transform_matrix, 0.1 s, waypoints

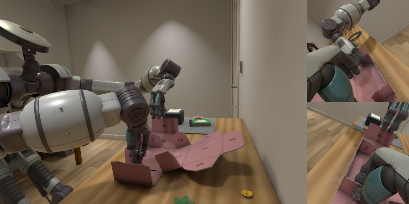R 749 -135 53, -20 2 -98, 5 100 1, 0, tips 23 50 152, 29 67 154, 6 68 154. L 775 90 157, 0 -17 -99, 4 99 -17, 75, tips 21 -11 153, 30 -106 154, 6 -106 154. Base. Camera 1033 -727 351, -32 93 -16, 95 32 -6
right matrix: -0.979 0.052 -0.197 0.749 0.050 0.999 0.018 -0.135 0.198 0.008 -0.980 0.053; gripper: 0.000; thumb: 0.023 0.050 0.152; index: 0.029 0.067 0.154; middle: 0.006 0.068 0.154
left matrix: -0.999 0.037 -0.001 0.775 0.037 0.986 -0.165 0.090 -0.005 -0.165 -0.986 0.157; gripper: 0.075; thumb: 0.021 -0.011 0.153; index: 0.030 -0.106 0.154; middle: 0.006 -0.106 0.154
base: 0.000 0.000 0.000

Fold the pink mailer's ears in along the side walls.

right matrix: -0.979 0.053 -0.197 0.750 0.052 0.999 0.013 -0.135 0.198 0.002 -0.980 0.044; thumb: 0.024 0.071 0.144; index: 0.029 0.054 0.149; middle: 0.006 0.061 0.151
left matrix: -0.999 0.040 -0.009 0.779 0.041 0.974 -0.221 0.118 0.000 -0.222 -0.975 0.158; index: 0.030 -0.105 0.155
